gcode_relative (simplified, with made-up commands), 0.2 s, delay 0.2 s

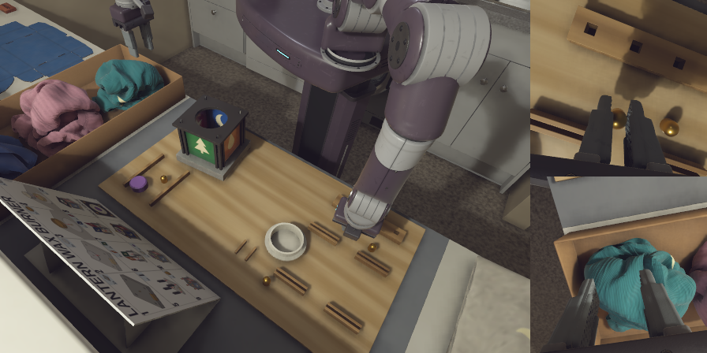R 382 -280 214, 0 0 -100, 93 36 0, 42. L 170 424 50, -30 -17 -94, -50 86 1, 17. Base. Camera 595 617 720, -39 -50 -78, -83 56 6

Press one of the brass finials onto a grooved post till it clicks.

T1 G91 G1 X1.0 Y-5.0 Z-1.9
T2 G91 G1 X19.7 Y-46.4 Z21.0 A0.0 B0.0 C0.0 S8.0
